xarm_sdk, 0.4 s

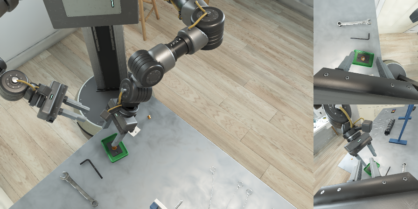R 595 -32 220, 22 83 -52, 97 -26 -1, 23. L 622 38 120, 20 -46 -87, -92 -40 0, 64. Camera 1049 122 959, -53 8 -84, 12 99 2
right.set_servo_cartesian([594.7, -32.3, 220.4, -179.3, -58.6, 74.4])
right.set_gripper_position(178)
left.set_servo_cartesian([621.7, 37.9, 119.7, -179.8, -29.8, -66.7])
left.set_gripper_position(495)

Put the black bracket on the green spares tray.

finish()
